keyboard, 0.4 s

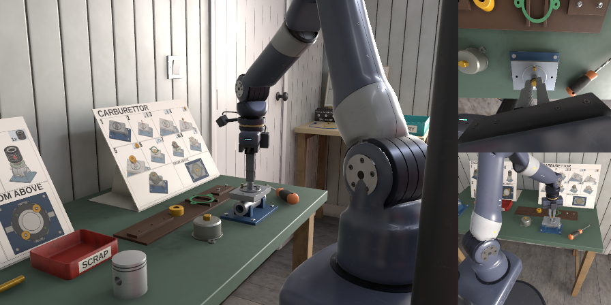R 57 279 1026, 0 100 1, 19 -1 98, 11. Base. Camera 382, 0 21 98, 100 0 0

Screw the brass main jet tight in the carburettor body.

> e51 x11
